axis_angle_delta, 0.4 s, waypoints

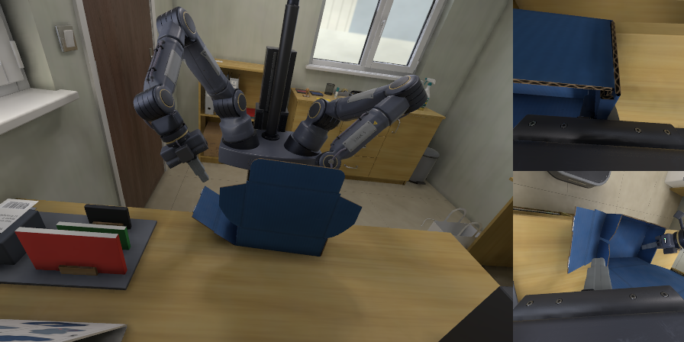R 494 -236 175, 0 51 -86, -24 83 50, 0. L 533 121 26, 53 -4 -85, 7 100 0, 9. Base. Camera 1058 -146 560, -85 8 -53, 2 99 12

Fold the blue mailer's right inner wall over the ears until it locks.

right position: 1.3 -5.5 -5.8; rotation: 0.25 0.42 -0.87 17.2; gripper: 0.0
left position: 0.1 0.0 -0.1; rotation: -0.03 -0.84 0.53 0.6; gripper: 0.0
base: 0.0 0.0 0.0
